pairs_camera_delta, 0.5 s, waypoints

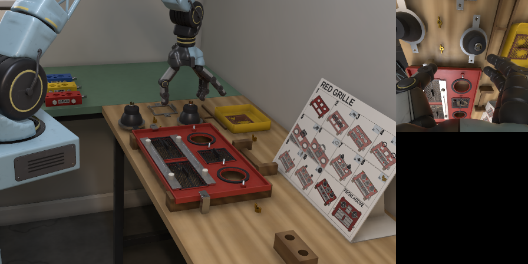R -43 -117 1812, -3 91 41, 93 -13 34, 108, tips 0 -70 176, 30 63 178, 0 62 178, -30 123 158. Camera 728, 6 -91 -41

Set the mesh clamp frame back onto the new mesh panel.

position x=-49 y=-24 z=+107 rotation rx=+1.3 ry=+1.2 rz=-2.2 grip=-4 thumb thumb_x=+0 thumb_y=+5 thumb_z=+0 index index_x=+0 index_y=+0 index_z=+0 middle middle_x=+0 middle_y=+1 middle_z=+0 ring ring_x=+0 ring_y=+2 ring_z=+0
